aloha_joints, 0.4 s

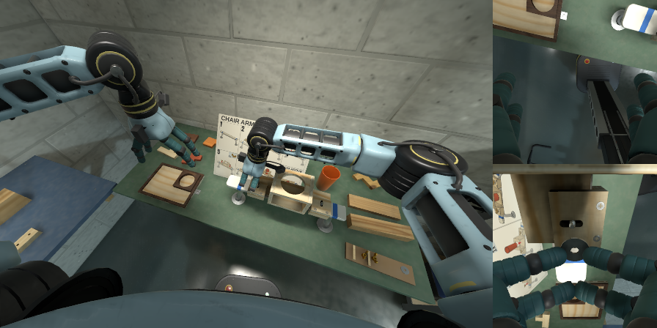R joints 81 16 -92 92 -98 78 88, 449 29 198, 3 13 -99, -98 21 0, 12, tips 19 -14 109, 19 14 109, -19 6 108, -19 -7 108. L joints 124 65 -107 122 -71 95 -34, 388 240 372, 0 0 -100, 0 -100 0, 112, tips 19 66 131, 19 -66 131, -19 -66 131, -19 66 131. Torso joints 860. Base. Camera 129 10 694, 62 7 -79, 11 -99 0
[2.159, 1.134, -1.863, 2.126, -1.236, 1.652, -0.600, 1.00, 0.019, 0.066, 0.131, 0.019, -0.066, 0.131, -0.019, -0.066, 0.131, -0.019, 0.066, 0.131, 1.417, 0.287, -1.610, 1.599, -1.718, 1.362, 1.532, 0.11, 0.019, -0.014, 0.109, 0.019, 0.014, 0.109, -0.019, 0.006, 0.108, -0.019, -0.007, 0.108, 0.860, 0.000, 0.000, 0.000]

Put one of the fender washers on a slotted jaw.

[2.159, 1.134, -1.863, 2.126, -1.236, 1.652, -0.600, 1.00, 0.019, 0.066, 0.131, 0.019, -0.066, 0.131, -0.019, -0.066, 0.131, -0.019, 0.066, 0.131, 1.416, 0.293, -1.610, 1.602, -1.719, 1.361, 1.529, 0.00, 0.019, -0.012, 0.108, 0.019, 0.010, 0.107, -0.019, 0.004, 0.107, -0.019, -0.005, 0.106, 0.860, 0.000, 0.000, 0.000]
